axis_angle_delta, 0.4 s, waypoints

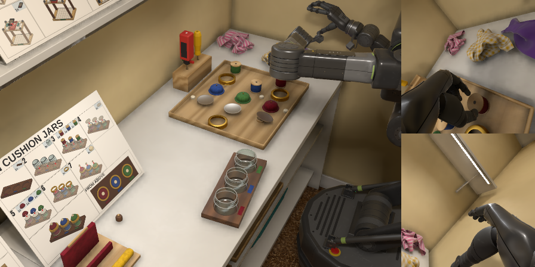R 411 -322 182, 89 -22 -41, 44 9 90, 96, tips 15 -12 123, 21 106 124, 4 106 125, -13 107 122, -28 104 102. L 454 -60 66, 0 0 -100, -77 64 1, 18, tips 15 -23 125, 15 -70 125, 6 -43 74, -10 -41 66, -21 -39 60. Base. Camera 43 1491 1025, 34 -70 -63, -90 -44 0

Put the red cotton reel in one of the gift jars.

right position: 0.0 0.0 0.0; thumb: 0.0 0.0 0.0; index: 0.0 0.0 0.0; ring: 0.0 0.0 0.0
left position: 0.0 0.0 -1.0; rotation: -0.84 -0.32 0.43 0.1; gripper: 1.8; thumb: 0.0 0.0 -0.1; index: 0.0 0.0 0.0; middle: 0.0 0.0 0.0; ring: 0.0 0.0 -0.1; little: 0.0 0.0 0.0
